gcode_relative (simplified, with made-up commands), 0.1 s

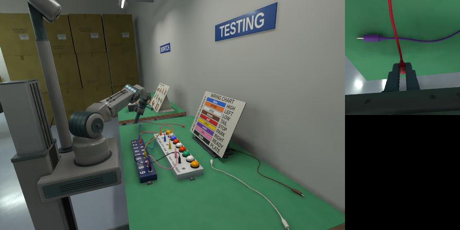R 323 610 58, -46 -2 -89, 0 -100 3, 10. Base. Camera 195 -852 514, 28 92 -28, 95 -30 -6

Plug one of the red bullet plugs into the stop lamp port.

G91 G1 X-2.0 Y-1.4 Z23.7 A-1.3 B-2.1 C-0.6 S0.4
